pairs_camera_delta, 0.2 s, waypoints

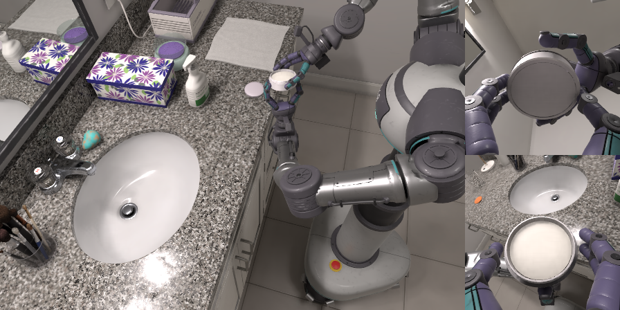R 114 -175 790, -74 58 33, -15 -62 77, 68, tips 0 -41 96, 8 37 98, -8 38 97. L 113 -163 800, -13 -75 -65, 98 -19 3, 53, tips 0 33 96, 8 -31 97, -8 -31 97. Camera 803, -6 -56 -83

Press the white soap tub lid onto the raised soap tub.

R: position x=+0 y=+0 z=+0 grip=+3 thumb thumb_x=+0 thumb_y=-1 thumb_z=+0 index index_x=+0 index_y=+4 index_z=-1 middle middle_x=+0 middle_y=+1 middle_z=+0 | L: position x=+0 y=+0 z=+0 grip=-15 thumb thumb_x=+0 thumb_y=-36 thumb_z=-12 index index_x=+0 index_y=+31 index_z=-8 middle middle_x=+0 middle_y=+31 middle_z=-8
